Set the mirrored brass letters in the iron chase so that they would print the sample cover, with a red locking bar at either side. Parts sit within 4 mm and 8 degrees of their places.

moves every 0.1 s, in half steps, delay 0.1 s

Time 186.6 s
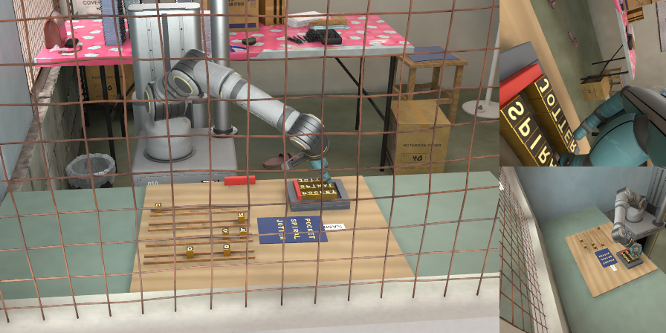C527 R547671578545589505492498600011t513523604i513554606m506538552e467609590

R452468508518538504500t500493500i500509500m500497503
R438484511524550507500t500488500i500514500m500499505
R428494514526556511500t500483500i500517500m500500505
R425498513527558513500t500482500i500518500m500500505e437442543
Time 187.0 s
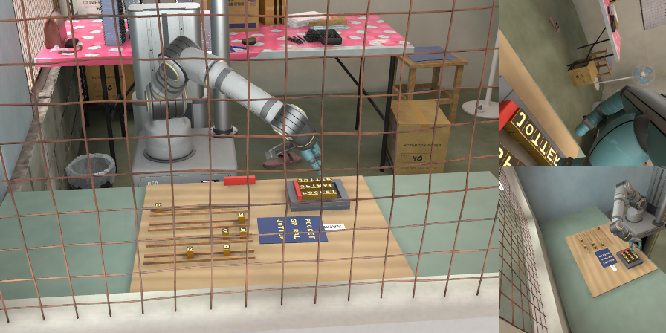C527 R541665579544590504512489599020t512516604i513562606m506536555e458601592

R425498513525558514500t500482500i500518500m500500505
R427498512526558515500t500484499i500516498
R427498512527558520500
R429498511527556522500m500500501
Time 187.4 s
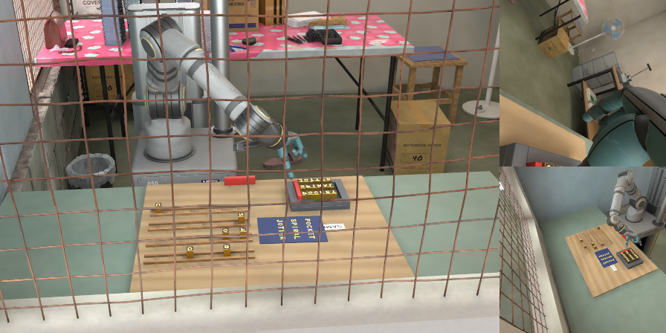C527 R528665581538592504547477585054t512494604i513585605m506537561e448591601

R429498511527556524500
R429498511526554527500
R429500511525554530500
R429500511526552531500
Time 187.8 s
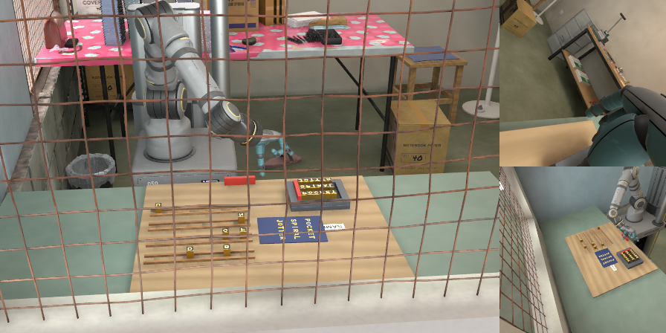C527 R515665583526596508576474559061t512490603i513589604m506537562e443584613

R429500511525550534500
R431500510523548535500
R438512508521542534500
R448526505518534529500
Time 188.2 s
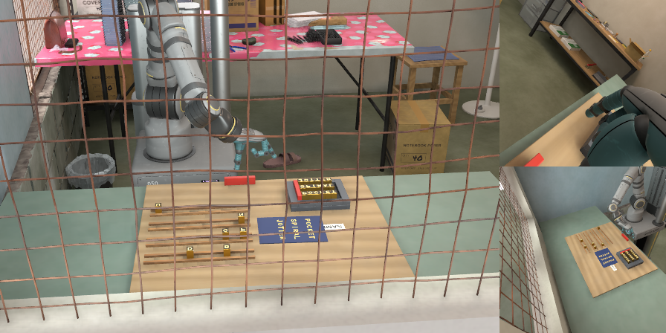C527 R502665586510598517595485529061t512490603i513589604m506537562e443580625

R462540505514524522500
R472546504510516515500
R485534501505508509500
hold
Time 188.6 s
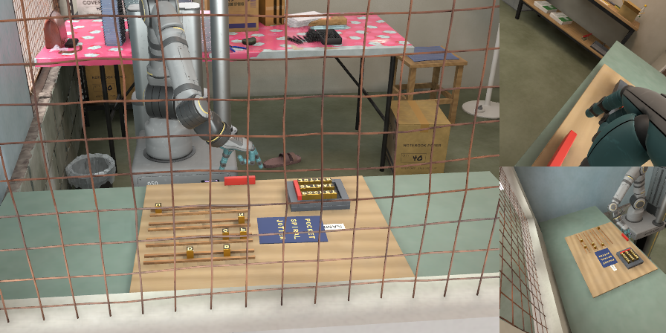C527 R494671587500597525599498511061t512490603i513589604m506537562e443580626

hold
hold
R499498498500500500500
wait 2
R499514498
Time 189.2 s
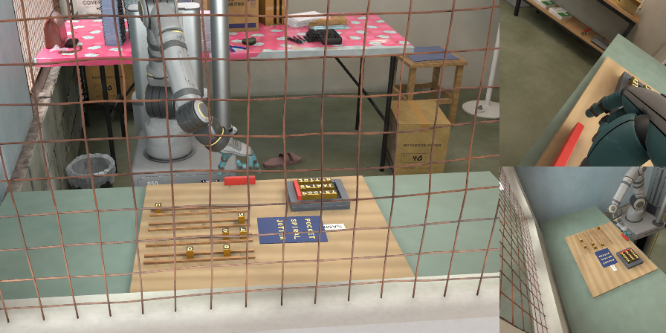C527 R493673587498597526600499509061t512490603i513589604m506537562e443580625

R502526499
R502528499
R500518500t500507501i500493501
Rt500509501i500490501
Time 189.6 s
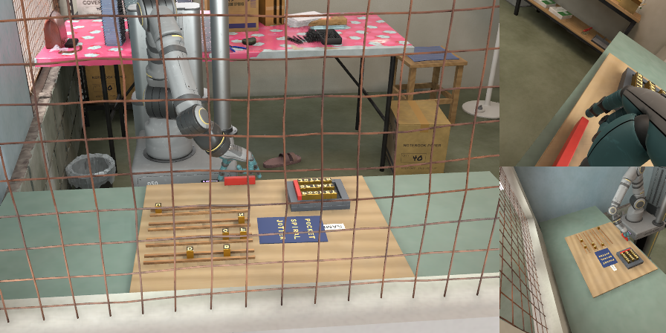C527 R494677587498597526600499509060t512490603i513589604m506537562e443581622

Rt500508501i500491501
Rt500504501i500496501
Rt500509502i500491502m500500499
Rt501514502i501485502m500500497
Rt501516502i501483502
